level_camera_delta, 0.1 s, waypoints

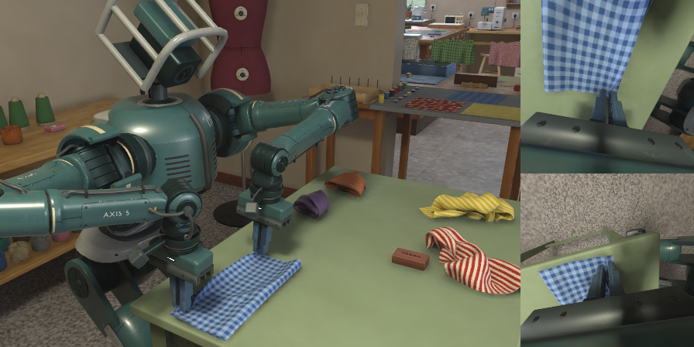R -152 539 772, -7 100 7, -83 -10 55, 8. L -7 536 966, -10 99 6, -83 -11 55, 6. Base. Camera 1362, -1 35 94, 100 2 0

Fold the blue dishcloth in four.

R500500500500500500511 L500500500500500500512 B500500500
